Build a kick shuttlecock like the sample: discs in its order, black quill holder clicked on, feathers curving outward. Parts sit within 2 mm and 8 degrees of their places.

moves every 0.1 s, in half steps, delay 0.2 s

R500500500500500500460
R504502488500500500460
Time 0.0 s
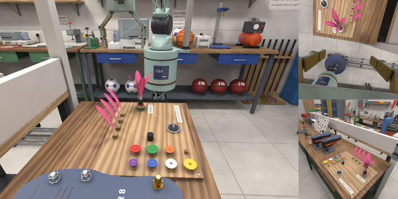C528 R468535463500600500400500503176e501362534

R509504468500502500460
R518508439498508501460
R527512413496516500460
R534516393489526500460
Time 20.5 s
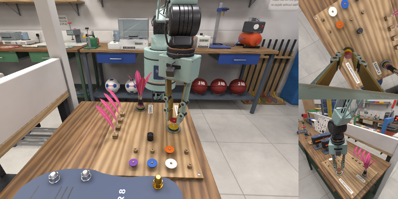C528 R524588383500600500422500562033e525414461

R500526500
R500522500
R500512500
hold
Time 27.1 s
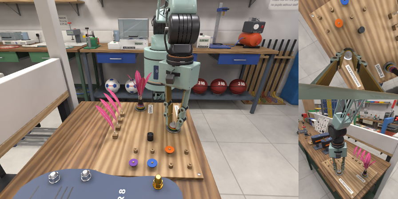C528 R524593383500600500422500562033e525417458

hold
R500498500
R500482500
R499468498
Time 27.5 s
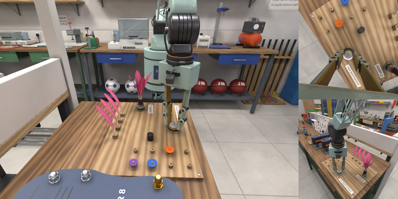C528 R524593383500600500422500562040e525417458

R492464486
R483472468500500500497
R469482439
R455486412
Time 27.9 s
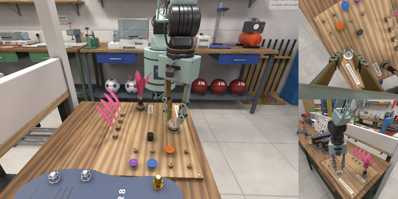C528 R523587381500600500422500562041e525415460

R446500395
R444506389
R444512391
R447518398
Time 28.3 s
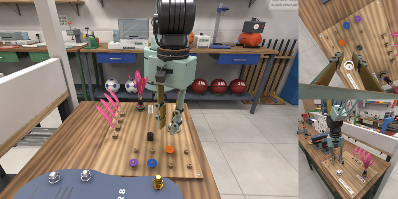C528 R514585363500600501422499562037e519423454

R454522413
R462526429
R475530450
R484532467
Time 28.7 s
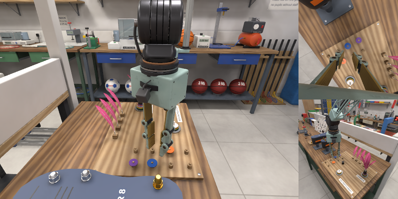C528 R504588343501600502422499562037e513443444

R494528485
R498520496
hold
hold
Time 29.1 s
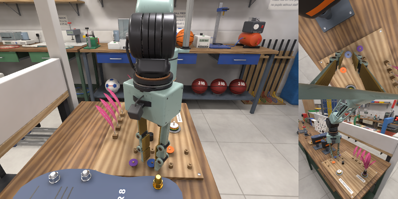C528 R501594337500600501422500562037e511453439

R500500500
hold
R500502500500500500483
hold
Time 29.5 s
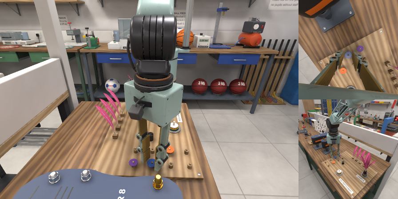C528 R501595337500600500422500562037e511452440

hold
hold
hold
hold
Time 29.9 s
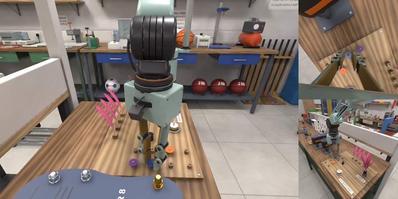C528 R501595337500600500422500562030e511452440

R500496500
R501484502
R505468507
R515462526
R525466550
R541472578
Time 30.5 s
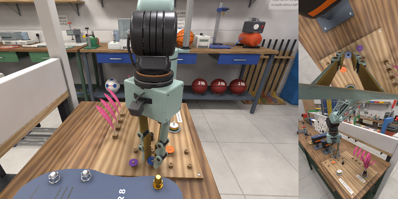C528 R501592337500600500422500562029e511450441

R551478598
R556486609
R556494609
R553502602
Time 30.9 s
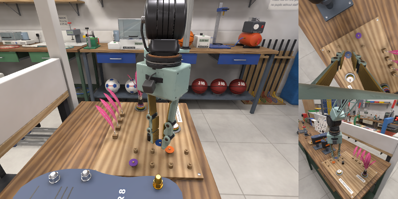C528 R507586350500600498422501562029e516431450

R545506588
R535508570
R528508553
R519510535
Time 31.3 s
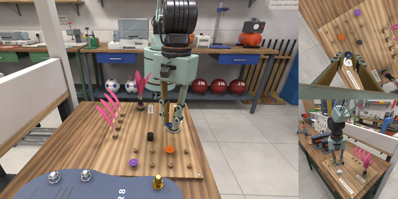C528 R520586374499600497422501562029e522416459

R512510523
hold
hold
hold
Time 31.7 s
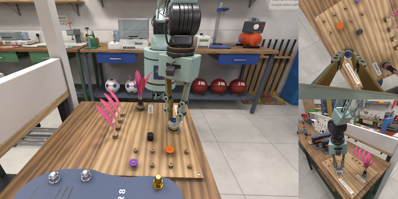C528 R524587383500600499422500562029e525413461

R500500500
hold
R501506502
R500510500
